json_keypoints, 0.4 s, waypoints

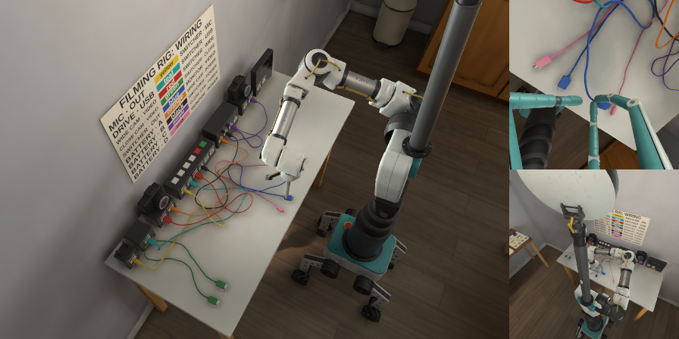R 387 107 76, 12 -36 -93, 29 -88 38, 15, tips 0 -29 167, 7 3 199, -6 2 199. Base. Camera 146 858 1367, 25 -47 -85, -88 -47 0
{"arm": {"points": [372.5, 149.7, 187.1, 381.7, 122.6, 69.2, 392.1, 91.4, 82.5], "thumb": [0.0, -28.7, 167.3], "index": [6.8, 3.3, 199.2], "middle": [-5.8, 2.3, 198.5]}, "base": [0.0, 0.0, 0.000]}

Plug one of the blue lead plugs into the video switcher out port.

{"arm": {"points": [465.0, 143.3, 186.6, 483.6, 131.4, 66.1, 522.5, 107.3, 84.6], "thumb": [0.0, -28.7, 167.2], "index": [-15.6, -2.0, 190.0], "middle": [18.6, 2.7, 188.9]}, "base": [-0.1, -0.1, 0.000]}
